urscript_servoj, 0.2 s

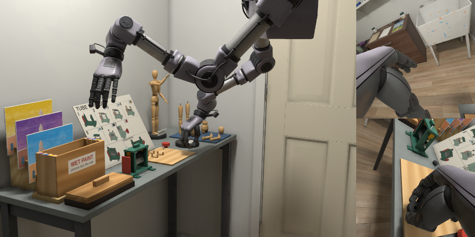R joints -23 39 82 79 -36 -63, 280 -468 56, 0 0 -100, 86 52 0, 18, tips 15 29 124, 22 61 125, 5 62 126, -12 42 57, -27 39 52. L joints 34 -12 91 131 108 -113, 597 197 373, 12 -2 -99, -13 -99 0, 96, tips 15 12 123, 26 -105 124, 5 -106 125, -16 -106 122, -40 -102 103. Torso joints 687. Base. Camera 386 1619 601, -2 -98 -20, -100 2 0
servoj([-0.3977, 0.6881, 1.4327, 1.3869, -0.6328, -1.0925]) # right
rq_move(207) # right
set_thumb([0.015, 0.029, 0.124]) # right
set_index([0.022, 0.061, 0.125]) # right
set_middle([0.005, 0.062, 0.126]) # right
set_ring([-0.012, 0.042, 0.057]) # right
set_little([-0.027, 0.039, 0.052]) # right
servoj([0.5919, -0.2016, 1.5816, 2.2796, 1.8834, -1.9675]) # left
rq_move(0) # left
set_thumb([0.015, 0.012, 0.123]) # left
set_index([0.026, -0.105, 0.124]) # left
set_middle([0.005, -0.106, 0.125]) # left
set_ring([-0.016, -0.106, 0.122]) # left
set_little([-0.040, -0.102, 0.103]) # left
set_torso([0.687])
set_base([0.000, 0.000, 0.0000])

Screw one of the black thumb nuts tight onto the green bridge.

servoj([-0.3950, 0.6880, 1.4277, 1.3932, -0.6342, -1.0973]) # right
rq_move(247) # right
set_thumb([0.017, 0.042, 0.120]) # right
set_index([0.022, 0.055, 0.123]) # right
set_middle([0.005, 0.055, 0.122]) # right
set_ring([-0.012, 0.042, 0.056]) # right
set_little([-0.027, 0.040, 0.051]) # right
set_base([0.000, 0.000, 0.0003])
